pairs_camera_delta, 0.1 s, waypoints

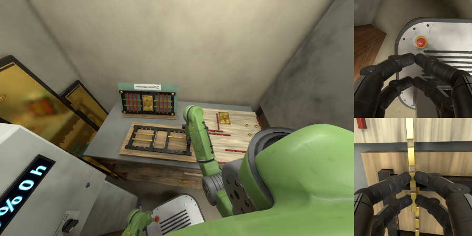R 86 114 760, 4 52 85, -11 85 -51, 1, tips 18 -9 145, 18 8 146, -18 9 145, -18 -8 146. L -194 654 761, 0 64 77, 92 -29 24, 0, tips 18 9 146, 18 -4 146, -18 -6 146, -18 7 146. Base. Head -22 50. Camera 1495, 0 -64 -77

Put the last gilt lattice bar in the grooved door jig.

R: position x=-90 y=+23 z=-19 rotation rx=+1.5 ry=-0.4 rz=+0.3 grip=-1 thumb thumb_x=+0 thumb_y=+25 thumb_z=-16 index index_x=+0 index_y=-38 index_z=-27 middle middle_x=+0 middle_y=-36 middle_z=-25 ring ring_x=+0 ring_y=+37 ring_z=-26 | L: position x=+0 y=+0 z=+0 thumb thumb_x=+0 thumb_y=-2 thumb_z=-1 index index_x=+0 index_y=+3 index_z=-2 middle middle_x=+0 middle_y=+4 middle_z=-1 ring ring_x=+0 ring_y=-4 ring_z=-1 | base forward=-1 left=+0 turn_left=+0.0 | head pan=+0.8 tilt=+0.0
